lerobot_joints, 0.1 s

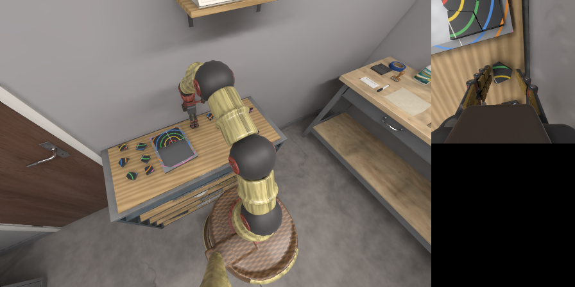R joints 0 32 30 72 0 46 -84, 698 3 45, 0 0 -100, 99 -11 0, 61. Torso joints 274. Base. Camera 42 162 870, 46 -23 -86, -44 -90 0
{"j1.pos": -0.2, "j2.pos": 32.0, "j3.pos": 29.5, "j4.pos": 72.5, "j5.pos": 0.1, "j6.pos": 45.6, "j7.pos": -83.8, "grip.pos": 47, "t1.pos": 274.1, "forward.pos": 0.0, "left.pos": 0.0, "turn_left.pos": 0.0}

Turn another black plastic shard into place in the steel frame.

{"j1.pos": -0.2, "j2.pos": 32.2, "j3.pos": 29.7, "j4.pos": 72.5, "j5.pos": 0.1, "j6.pos": 45.2, "j7.pos": -83.9, "grip.pos": 33, "t1.pos": 274.1, "forward.pos": 0.0, "left.pos": 0.0, "turn_left.pos": 0.0}
